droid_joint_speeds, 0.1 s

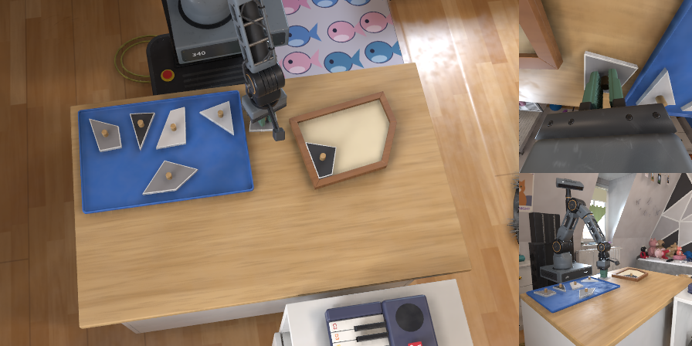R joints -13 22 126 -1 32 -4, 408 71 24, 0 0 -100, 32 -95 0, 13. Torso joints 397. Camera 1092 -88 1420, -36 8 -93, 20 98 1

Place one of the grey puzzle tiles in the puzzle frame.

[0.00, -0.09, 0.01, 0.00, 0.08, 0.00, 1.00, 0.000]
